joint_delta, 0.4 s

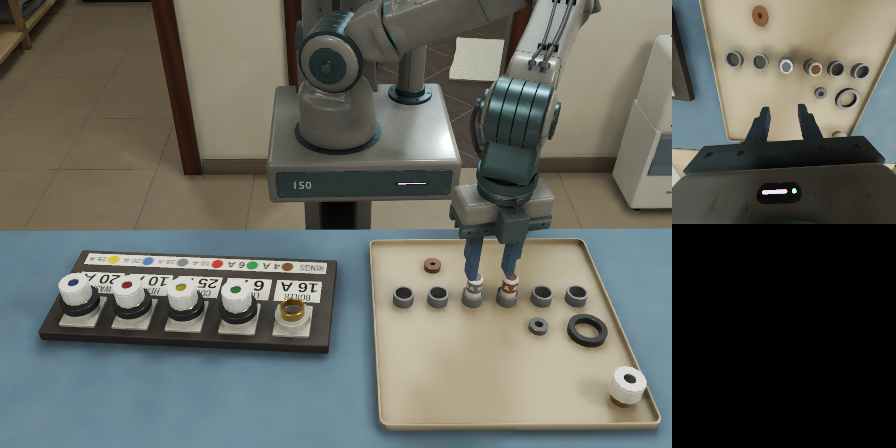R joints -73 61 -85 102 62 80 146, 525 189 122, 1 0 -100, -16 99 -1, 39. Torso joints 472. Base. Camera 1145 -11 710, -77 0 -64, 1 100 -1

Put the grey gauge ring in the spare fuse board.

R475526551437522487463500 B500500500
